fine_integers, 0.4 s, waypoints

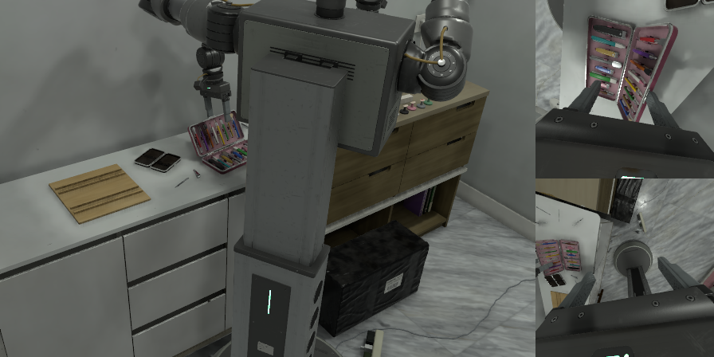R 456 15 1214, 0 0 -100, 0 -100 0, 110. L 431 471 900, -8 -20 -98, 34 92 -22, 80. Base. Camera -1187 -377 1828, 78 31 -54, 41 -91 6
45624,1455,121384,31405,0,-18,11000,43125,47058,89974,-5425,-30361,3321,8038,0,0,0

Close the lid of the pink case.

45644,1431,121388,31409,0,-12,11000,41385,42285,91052,-5466,-30774,962,8013,10,16,-4
